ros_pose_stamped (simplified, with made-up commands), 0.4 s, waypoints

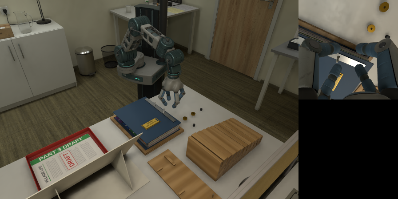R 382 453 885, 0 0 -100, 65 76 0, 50, tips 0 -35 157, 34 0 157, 0 34 157, -34 0 157. Base. Camera 1258 832 1597, -69 -41 -59, -51 86 -1
pose: {position: {x: 0.3817, y: 0.4530, z: 0.8852}, orientation: {x: -0.349, y: -0.937, z: 0.001, w: 0.001}}
gripper: {position: 0.0498}
thumb: {thumb_x: 0.0000, thumb_y: -0.0346, thumb_z: 0.1572}
index: {index_x: 0.0339, index_y: 0.0000, index_z: 0.1571}
middle: {middle_x: 0.0000, middle_y: 0.0342, middle_z: 0.1572}
ring: {ring_x: -0.0339, ring_y: 0.0000, ring_z: 0.1572}
base: {forward: 0.0000, left: 0.0000, turn_left: 0.000}

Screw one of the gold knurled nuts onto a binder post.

pose: {position: {x: 0.3636, y: 0.5220, z: 0.8507}, orientation: {x: -0.108, y: -0.994, z: 0.001, w: 0.001}}
gripper: {position: 0.0503}
thumb: {thumb_x: 0.0000, thumb_y: -0.0344, thumb_z: 0.1573}
index: {index_x: 0.0344, index_y: 0.0000, index_z: 0.1573}
middle: {middle_x: 0.0000, middle_y: 0.0347, middle_z: 0.1572}
ring: {ring_x: -0.0343, ring_y: 0.0000, ring_z: 0.1572}
